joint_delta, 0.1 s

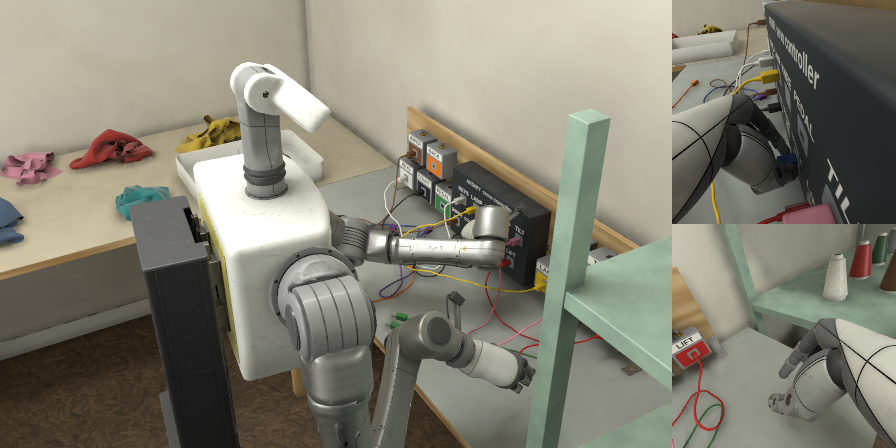R joints -1 12 -49 128 -41 -91 113, 481 -104 930, 57 37 -73, 55 -84 0, 12, tips 15 31 134, 17 71 135, 7 47 80, -11 43 71. L joints 31 25 -34 85 -7 -107 140, 689 348 878, 47 10 -88, 22 -98 0, 4, tips 16 -38 134, 17 -67 135, 7 -49 68, -11 -47 60. Torso joints 789. Base. Camera -159 -1010 1916, 26 81 -52, 94 -33 -4

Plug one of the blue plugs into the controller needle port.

R502536490538563533452501t500500499i500500501m500500500r500500499 L478510509573487460486510t498508501i499493500m500501505r500501505 B500500500
